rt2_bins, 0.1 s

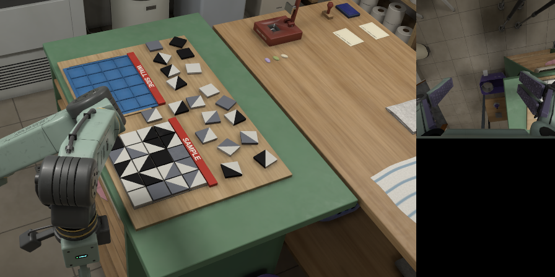R 476 -350 273, 0 0 -100, 0 100 0, 120. Base. Camera 489 -841 1081, 25 67 -70, 96 -28 8

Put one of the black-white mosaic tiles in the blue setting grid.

0 128 128 128 128 128 128 0 128 128 128
